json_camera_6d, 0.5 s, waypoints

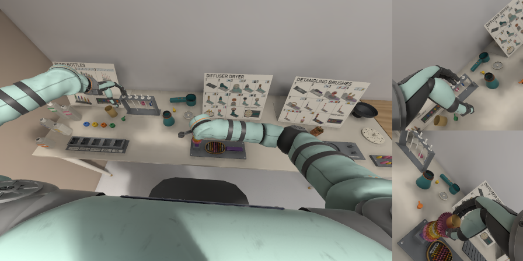R 6 -6 642, 0 51 86, -2 -86 51, 33, tips 13 16 104, 20 62 105, 6 62 105. L -345 -144 596, 19 53 82, -17 85 -51, 61, tips 13 -3 105, 18 -76 105, 3 -76 105. Base. Camera 772, 0 -52 -85
{"right": {"position": [0.006, -0.006, 0.642], "rotation": [-1.000, 0.023, -0.010, -0.025, -0.862, 0.507], "gripper": 0.033, "thumb": [0.013, 0.016, 0.104], "index": [0.020, 0.062, 0.105], "middle": [0.006, 0.062, 0.105]}, "left": {"position": [-0.345, -0.144, 0.596], "rotation": [0.966, 0.047, -0.252, -0.173, 0.845, -0.506], "gripper": 0.061, "thumb": [0.013, -0.003, 0.105], "index": [0.018, -0.076, 0.105], "middle": [0.003, -0.076, 0.105]}, "base": [0.000, 0.000, 0.000]}

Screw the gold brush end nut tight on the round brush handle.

{"right": {"position": [0.007, -0.004, 0.641], "rotation": [-0.464, 0.754, -0.465, -0.886, -0.398, 0.239], "gripper": 0.033, "thumb": [0.013, 0.016, 0.104], "index": [0.020, 0.062, 0.105], "middle": [0.006, 0.062, 0.105]}, "left": {"position": [-0.344, -0.144, 0.596], "rotation": [0.967, 0.048, -0.251, -0.173, 0.845, -0.506], "gripper": 0.061, "thumb": [0.013, -0.003, 0.105], "index": [0.018, -0.076, 0.105], "middle": [0.003, -0.075, 0.105]}, "base": [0.000, 0.000, 0.000]}
